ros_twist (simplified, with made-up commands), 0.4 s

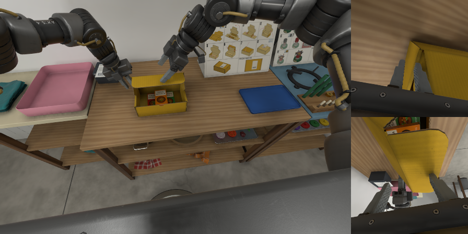R 590 -25 221, 14 58 -81, -99 -1 -17, 79. L 660 137 103, 3 -26 -97, 0 -97 26, 20. Base. Head -8 55. Camera 121 -10 570, 57 -8 -82, -14 -99 0

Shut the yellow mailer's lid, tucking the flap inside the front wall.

right_twist: {linear: {x: 0.000, y: 0.000, z: 0.000}, angular: {x: 0.00, y: 0.00, z: 0.00}}
right_gripper: {position: 0.079}
left_twist: {linear: {x: 0.004, y: -0.010, z: -0.056}, angular: {x: 0.00, y: 0.00, z: 0.00}}
left_gripper: {position: 0.020}
cmd_vel: {linear: {x: 0.000, y: 0.000}, angular: {z: 0.000}}
head: {pan: 0.00, tilt: 0.00}
